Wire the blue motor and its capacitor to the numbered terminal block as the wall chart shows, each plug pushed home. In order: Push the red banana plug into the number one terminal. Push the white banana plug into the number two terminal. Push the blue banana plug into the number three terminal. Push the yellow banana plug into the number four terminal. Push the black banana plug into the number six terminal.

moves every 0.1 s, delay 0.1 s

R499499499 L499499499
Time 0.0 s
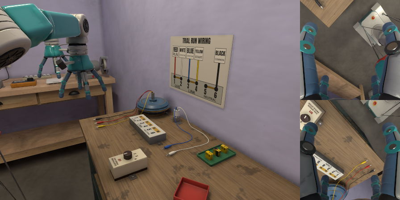C519 R442545402500600500450500586126t500427623i572500623m500572623r428500623e433499330 L392540457500600500551500414126t500573623i573500623m500427623r427500623e333498497

B505500503
B518500512
B533501524
R503501504 L503501504 B544501533
B550501536
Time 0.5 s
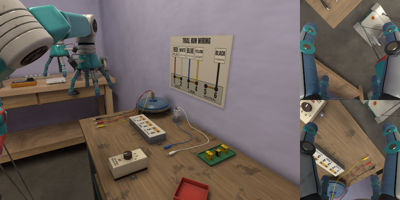C519 R451545415500600500445500583126t500427623i572500623m500572623r428500623e447499343 L398540467500600500556500417126t500573623i573500623m500427623r427500623e337498504

R499498500 B548502532
B539503523
B525504509
R497497496 L497497497
hold
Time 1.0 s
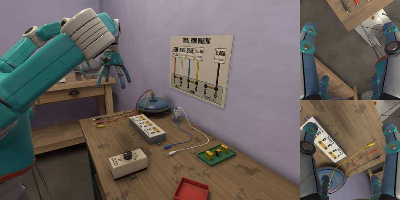C519 R463545434500600500438500578126t500427623i572500623m500572623r428500623e464499361 L405540482499600499562500422126t500573623i573500623m500427623r427500623e341498513

hold
hold
hold
hold
hold
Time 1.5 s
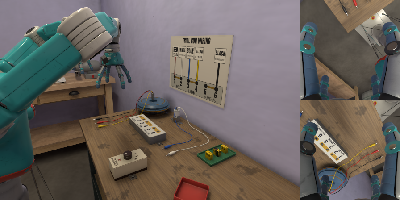C519 R463545433500600500439500579126t500427623i572500623m500572623r428500623e463499360 L406540481499600500562500421126t500573623i573500623m500427623r427500623e342498513

R499498500
hold
hold
B500500502
B499500509
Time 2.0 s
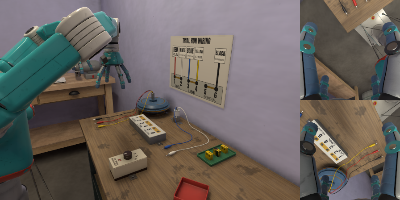C519 R463545433500600500439500579126t500427623i572500623m500572623r428500623e463499360 L406540481500600500562500421126t500573623i573500623m500427623r427500623e342498512

B497500521
B495500534
R497498500 L497498499 B493501546
B491502555
B490503565
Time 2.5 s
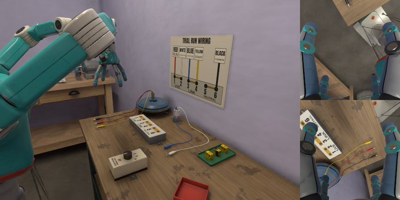C519 R456545442500600500430500572126t500427623i572500623m500572623r428500623e465499371 L394540484500600500570500429126t500573623i573500623m500427623r427500623e327498508

R500499500 L499499500 B489505575
B488507582
R499498500 B488509588
L499498500 B488510595
B488512599
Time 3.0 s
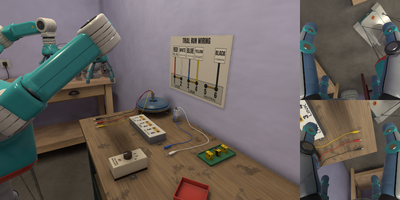C519 R438544460500600500415500553126t500427623i572500623m500572623r428500623e464499393 L368540485500600500585500447126t500573623i573500623m500427623r427500623e297498493

R499499500 B489515600
B490517597
B491519593
B492521586
B493524574
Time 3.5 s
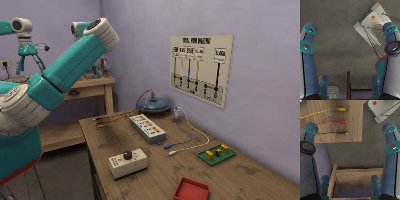C519 R415545477500600500404500528126t500427623i572500623m500572623r428500623e458499419 L340539482500600500596500472126t500573623i573500623m500427623r427500623e270498470

B494526563
B495528551
R501499499 B497530536
L501499500 B498531522
hold
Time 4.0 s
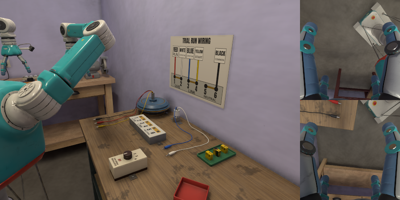C519 R401545484500600500401500514126t500427623i572500623m500572623r428500623e452499433 L327540479500600500599500486126t500573623i573500623m500427623r427500623e259498457

hold
R501498498
R500498498
hold
hold
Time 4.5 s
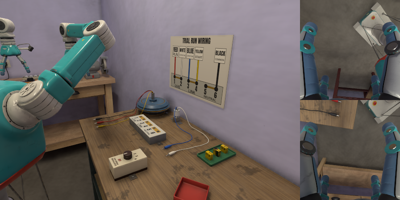C519 R401545484500600500401500514126t500427623i572500623m500572623r428500623e452499433 L327540479500600500599500487126t500573623i573500623m500427623r427500623e259498457

L500499499
hold
hold
B500500500
R500495498 L500496498e500503504
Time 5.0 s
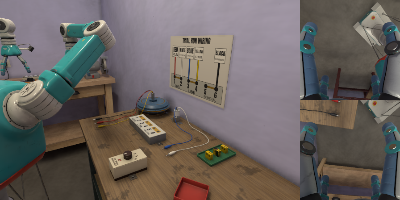C519 R402545484500600500401500514126t500427623i572500623m500572623r428500623e452499433 L327540479500600500599500486126t500573623i573500623m500427623r427500623e259498458

R500489499e501496502 L500489499e500504509
R499480499e501491504 L499480497e500501511
R498474499e500486504 L498474498e501496510
R499471499e499483503 L499471499e503493508
R499474499e499483502 L499474499e503491506
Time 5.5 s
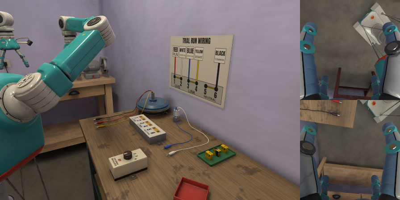C519 R401534484500600500401500514126t500427623i572500623m500572623r428500623e452493434 L327529479500600500599500487126t500573623i573500623m500427623r427500623e260497462

R500477499e500484501 L500477499e503490506
R500478499e501485502 L500479500e504491506
R501482500e502486502 L501481500e504492507
R501489500e503490502 L501488500e503496507
Re503498502 Le502502505
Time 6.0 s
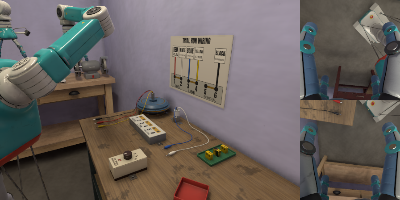C519 R401525485500600500401500514126t500427623i572500623m500572623r428500623e453486435 L327520479500600500599500487126t500573623i573500623m500427623r427500623e261493465

L500499499
hold
hold
hold
R503500498500496500500t500507500i493500500m500493500r507500500
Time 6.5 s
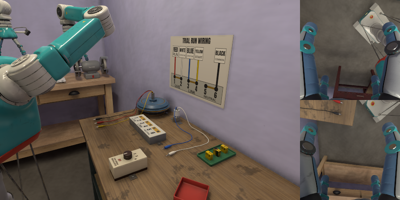C519 R401525484500600500401500514126t500427623i572500623m500572623r428500623e453486436 L327520479500600499599500487126t500573623i573500623m500427623r427500623e261494465

R507503497500492501500t500512500i488500500m500488500r512500500
R512507496500486502500t500511500i489500500m500489500r511500500
R515510495499481503500t500509499i490500499m500490499r510500499
R517513495499477504500t500506500i490500500m500490500r510500500
R520516494500475504500t500505500i489500500m500489500r511500500
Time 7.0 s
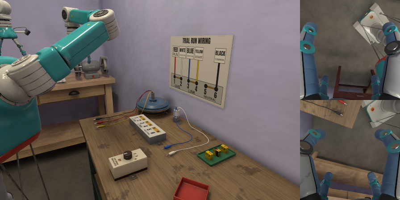C519 R407530483496600499401496485101t500442623i557500623m500557623r443500623e460491434 L327520479500600499599500487126t500573623i573500623m500427623r427500623e261494465

R521516494501473504500t500505500i488500500m500488500r512500500
R521516494501473504500t500506500i489500500m500489500r511500500
R520516494501473504500t500508500i489500500m500489500r511500500
R520517494501473505500t500508500i488500500m500488500r512500500
R519518494501473505500t500509500i488500500m500488500r512500500
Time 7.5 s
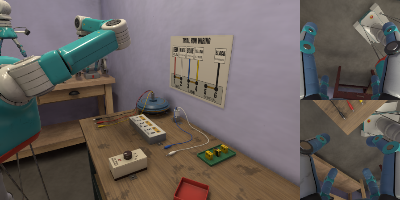C519 R418539480489599497421489440076t500452623i541500623m500541623r459500623e471500428 L327520479500600499599500487126t500573623i573500623m500427623r427500623e261494465

R519518493502473505500t500508500i488500500m500488500r512500500
R519518494502473505500t500511500i487500500m500487500r513500500
R519518494503473505500t500512500i489500500m500489500r511500500
R518519494503473505500t500512500i494500500m500494500r506500500
R517519493504473505500t500513500i496500500m500496500r504500500
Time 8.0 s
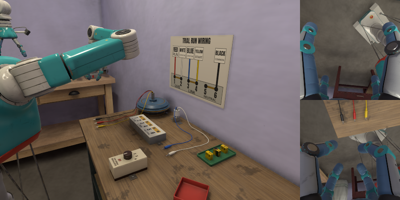C519 R428550478482598494461487409044t500467623i525500624m500525624r475500624e479508422 L327520479500600499599500487126t500573623i573500623m500427623r427500623e261494465

R517519493504473506500t500504499i493500498m500493498r507500498
R517519494504473506500t500511495i480500491m500480491r520500491
R516521494505473506500t500503499i496500499m500496499r504500499
R515521494505473506500t500511496i488500494m500488494r512500494e509510488
R514522493505473506500t500497503i510500504m500510504r490500504e508510489
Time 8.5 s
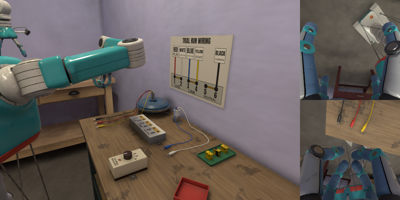C519 R437562475476597491511493401021t500479621i514500620m500514620r486500620e485515416 L327520479500600499599500487126t500573623i573500623m500427623r427500623e261494465

R512522493506474506500t500499502e507510490
R511523494506474507500t500496503
R510523494507474507500
R508524494507474507500
R506525493507474507500
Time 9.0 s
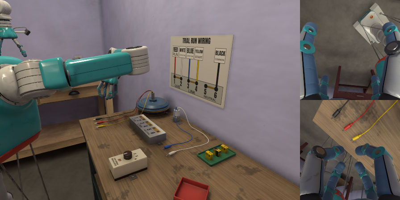C519 R443575472469594488556508417031t500477623i522500623m500522623r478500623e489521412 L327520479500600499599500487126t500573623i573500623m500427623r427500623e261494465

R503526494508474507500
R500525495508475507500
R498522495507478506500
R497518496506482505500
R496513496505486504500
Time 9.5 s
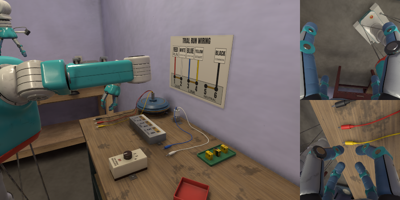C519 R443588469464592486582525449032t500477623i522500623m500522623r478500623e490528410 L327520479500600500599500487126t500573623i573500623m500427623r427500623e261494465

R496508497504491503500
R498503498502495502500
hold
hold
hold
hold
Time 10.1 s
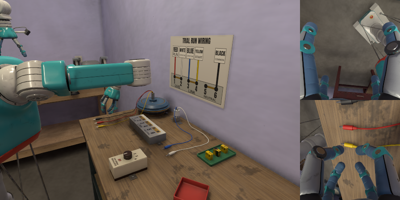C519 R442590469462591485586529458032t500477623i522500623m500522623r478500623e490530410 L327520479500600500599500487126t500573623i573500623m500427623r427500623e261494465

hold
R500497499
hold
hold
hold
R495504501499500502500
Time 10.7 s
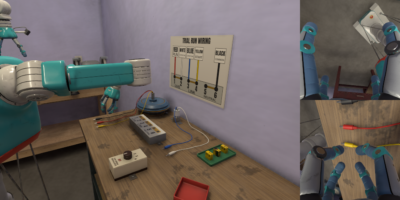C519 R442590469462591485586529458032t500477623i522500623m500522623r478500623e490530410 L327520479500600500599500487126t500573623i573500623m500427623r427500623e261494465

R489510504498500504500
R483519507497500508500
R480526509496500510500
R480528508496500509500
R483526506497500507500
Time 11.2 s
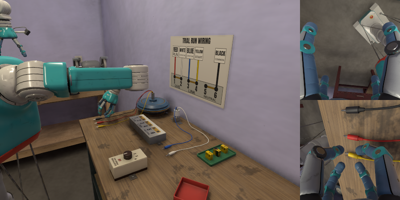C519 R434599472451585480582537456032t500477623i522500623m500522623r478500623e485540417 L327520479500600500599500487126t500573623i573500623m500427623r427500623e261494465

R489520503499500504500
R494514500
R497506499
R499502499
Ri502500501m500502501
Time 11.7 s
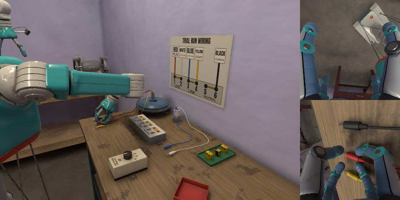C519 R430607473447582479580540455030t500477623i521500622m500521622r478500623e483545419 L327520479500600500599500487126t500573623i573500623m500427623r427500623e261494465

Ri503500501
Rt500505500i499500501m500499501r504500500
Rt500506500i498500501m500497501
Rr505500500
Rt500506500i497500501m500497501r505500500
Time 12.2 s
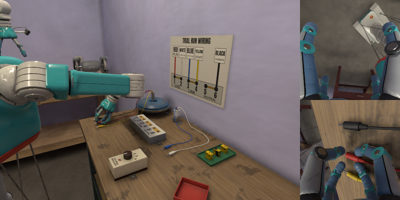C519 R430607474447582479580540455023t500482623i518500622m500518622r481500623e483545419 L327520479500600500599500487126t500573623i573500623m500427623r427500623e261494465

Rt500505500i497500501m500497501r505500500
Rt500506500i497500501m500496501r505500500
Rt500506499i502500500m500501500r505500500
Rt500506500m500502500r505500500
Rt500505500r505500500
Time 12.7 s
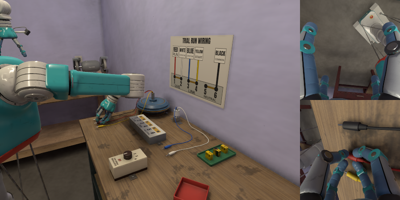C519 R430607473447582479580540455012t500490623i516500623m500515623r487500623e483545419 L327520479500600500599500487126t500573623i573500623m500427623r427500623e261494465

Rt500505500r505500500
Rt500500499i502500501r505500500
Rr506500500
Rt500501499r505500499
Rt500508497i493500497m500492497r510500494
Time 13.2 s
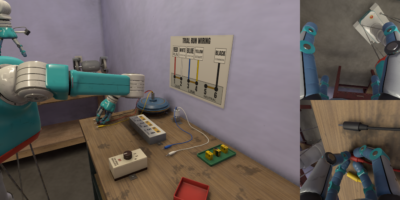C519 R430607473447582479580540455011t500492623i517500622m500516623r492500625e483545419 L327520479500600500599500487126t500573623i573500623m500427623r427500623e261494465

R501499499
R501491499500501499500
R502481499501501497500m500494497
R503470499503502490500t500506497m500494497e506474497
R506463499504503483500t500507496i493500497m500492496r510500494
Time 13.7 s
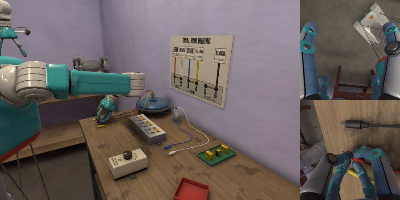C519 R430603473450584480581538455006t500494623i515500622m500514622r493500623e485539418 L327520479500600499599500487126t500573623i573500623m500427623r427500623e261494465

R513458499505504479500t500508496i491500496m500491496r511500493
R519458499506505476500t500509495i490500495m500490495r513500492
R526460499507505475500t500509494i489500494m500489494r514500491
R531464498507505475500t500511494i488500494m500487494r515500491
R536470498506505475500t500511493i487500493m500486492r516500489
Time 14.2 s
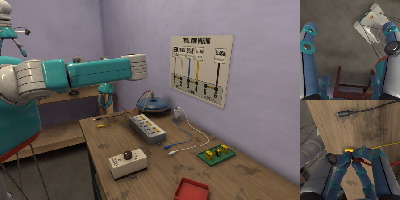C519 R441582474487599494586508450005t500495622i514500621m500513622r494500623e487522415 L327520479500600499599500487126t500573623i573500623m500427623r427500623e262494465

R540475498506505474500t500512493i486500493m500485492r518500489
R543482498506504474500t500512492i485500492m500484491r519500487
R544489497506504475500t500513491i484500491m500483490r520500486
R545496496506505475500t500514491i483500490m500482489r521500485
R544504496506505474500t500514490i482500489m500481488r522500484
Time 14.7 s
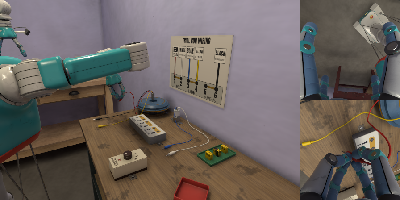C519 R464573473533594504577476442003t500496622i514500621m500513622r494500623e488516411 L327520479500600499599500487126t500573623i573500623m500427623r427500623e261494465

R539516495506505475500t500515490i481500489m500480487r523500483
R532525494506504476500t500516489i480500488m500479486r524500482
R519528494505503480500i479500487m500478486r525500481e497515510
R507526495505503484500t500517488i478500486m500477485r526500480
R499520496504502490500i477500485m500476484r527500479
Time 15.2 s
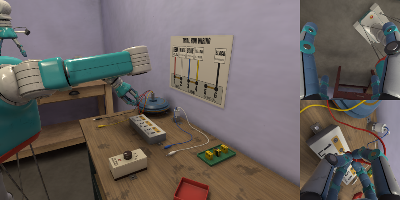C519 R482583471569572509557454432002t500497622i513500621m500513622r494500623e488522413 L327520479500600500599500487126t500573623i573500623m500427623r427500623e261494465

R497514496502501494500
R498507498
hold
hold
hold
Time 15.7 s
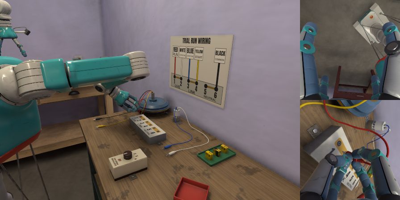C519 R481589470574566510552451430002t500497621i513500621m500513622r494500623e487526415 L327520479500600500599500487126t500573623i573500623m500427623r427500623e262494465

R501499499499500500500
R501501501
R502502502498500499500
R502503502
R502503502498500500500
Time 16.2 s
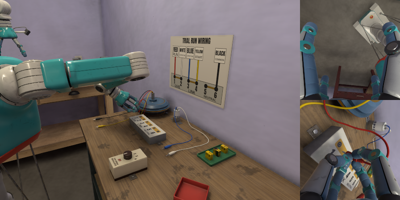C519 R482590471575566508552449431002t500497621i513500621m500513622r494500623e486526416 L327520479500600500599500487126t500573623i573500623m500427623r427500623e262494465

R501503502498500500500
R501502503
R502502503498500499500
R502503502
R502503502498500500500
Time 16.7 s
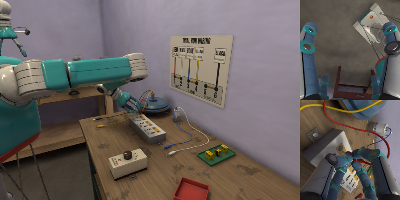C519 R483592473575565506551447433002t500497621i513500621m500513622r494500623e485528418 L327520479500600500599500487126t500573623i573500623m500427623r427500623e262494465

R501503501
R502503499
R502503498
R502503498
R500504499
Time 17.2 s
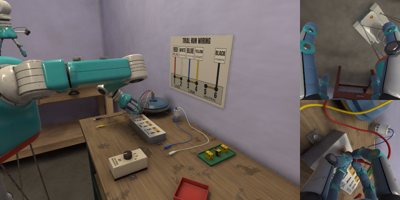C519 R484594473575566505552446434002t500497621i513500621m500513622r494500623e485529419 L327520479500600500599500487126t500573623i573500623m500427623r427500623e262494465

R500505499500500501500t500519485i474500482m500473480r530500475
R501506498500500502500t500522483i471500479m500470476r532500471
R501506498500500502500t500523480i469500475m500467472r535500466
R501506498500500502500
R501507498
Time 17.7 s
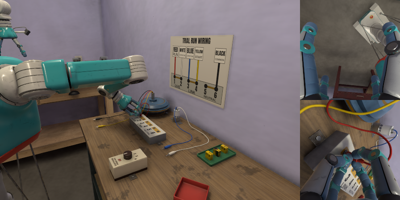C519 R484596473574567506553447433002t500498621i513500621m500513622r494500622e485530418 L327520479500600500599500487126t500573623i573500623m500427623r427500623e262494465

R502508498500500501500t500523481
R501510498
R501511497
R502509498
Ri469500474
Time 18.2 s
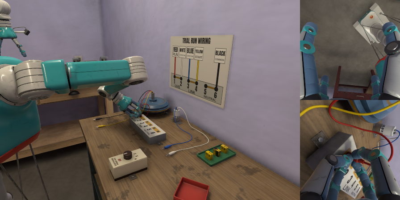C519 R483598473574567507553448433001t500498620i513500621m500513622r494500622e485531419 L326520479500600500599500487126t500573623i573500623m500427623r427500623e262494465

hold
hold
R501505498t500513491i481500488m500479487r522500484
R501503498t500501499i498500499m500498499r502500499
R500501499t500499500i501500500m500501500r499500500
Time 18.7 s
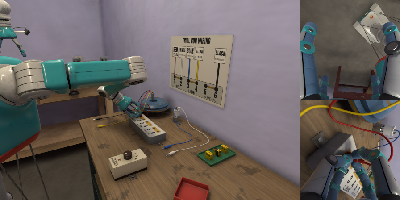C519 R483598473574567506553448433002t500498621i513500621m500513622r494500623e485530419 L326520479500600500599500487126t500573623i573500623m500427623r427500623e262494465

R500500499t500497500i503500500m500503500r498500500
R500498500t500497500i503500500m500503500r498500499
R499496500t500490500i508500500m500507500r491500499
R496492498t500485501i515500501m500513501r487500500
R493488495t500486502i511500502m500514501
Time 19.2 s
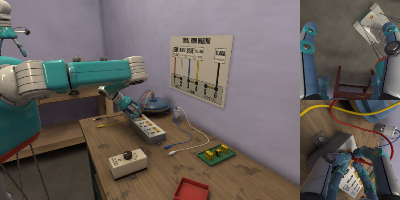C519 R483597473573568506553448433015t500490621i519500621m500519622r487500622e485530419 L327520479500600499599500487126t500573623i573500623m500427623r427500623e262494465

R494482487499499504500i505500502m500507501
R500478478497497508500t500496501i498500501m500499500
R512477467495495514500t500498500i495500500m500494500
R522479458493494519500
R529483454493493521500
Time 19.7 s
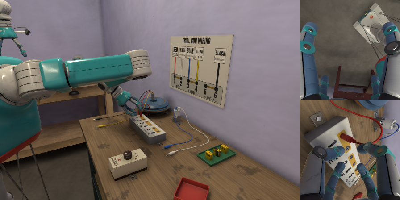C519 R484588462562578505564453439033t500478623i524500623m500525623r478500623e492518400 L327520479500600499599500487126t500573623i573500623m500427623r427500623e262494465

R532487454493492522500
R535491454492492522500
R537493454492493522500
R538496455493493522500
R538498456493492522500
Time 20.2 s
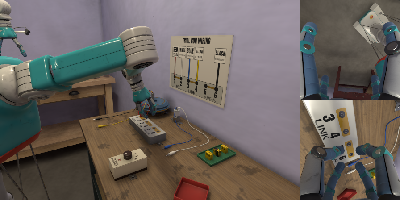C519 R502583437526597499586476455031t500478623i522500623m500523623r478500623e492505368 L327520479500600499599500487126t500573623i573500623m500427623r427500623e262494465

R538501455493492523500
R537504455493492523500
R535508456493492522500
R533513458493492521500
R526517463494492519500
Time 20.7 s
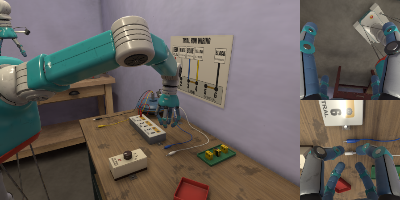C519 R521586414486598487594509468031t500478623i522500623m500523623r478500623e492506366 L327520479500600500599500487126t500573623i573500623m500427623r427500623e261494465

R518520470495493516500
R509519481496495511500
R502515490497497507500
R499507496498499504500
R499502498
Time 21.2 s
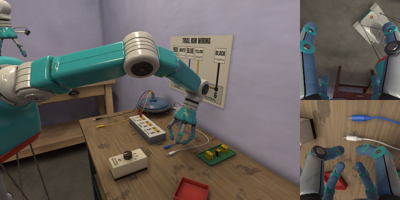C519 R527596402466591478593528475031t500478623i522500623m500523623r478500623e495513374 L327520479500600500599500487126t500573623i573500623m500427623r427500623e262494465

hold
hold
hold
hold
R498501501499499502500
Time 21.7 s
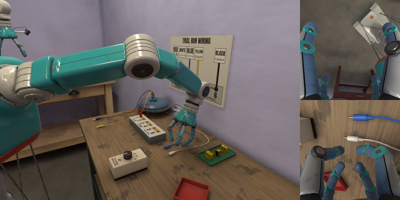C519 R527596402466591477593529475031t500478623i522500623m500523623r478500623e495513374 L327520479500600500599500487126t500573623i573500623m500427623r427500623e262494465

R495505502498499504500
R493510503496498507500
R491514503494498509500e503517524
R491517503494498508500
R493516503496498506500
